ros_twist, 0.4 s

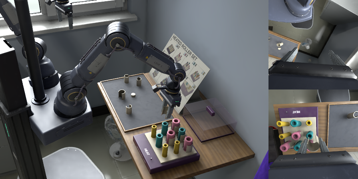R 385 -479 165, -14 3 -99, 25 97 0, 38. L 282 257 370, 0 0 -100, 0 100 0, 110. Base. Camera -458 -1268 1161, 51 62 -60, 78 -62 2

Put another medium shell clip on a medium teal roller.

right_twist: {linear: {x: -0.018, y: -0.037, z: -0.033}, angular: {x: 0.01, y: 0.03, z: -0.51}}
right_gripper: {position: 0.028}
left_twist: {linear: {x: 0.000, y: -0.001, z: 0.000}, angular: {x: 0.00, y: 0.00, z: 0.00}}
left_gripper: {position: 0.110}
cmd_vel: {linear: {x: 0.000, y: 0.000}, angular: {z: 0.000}}
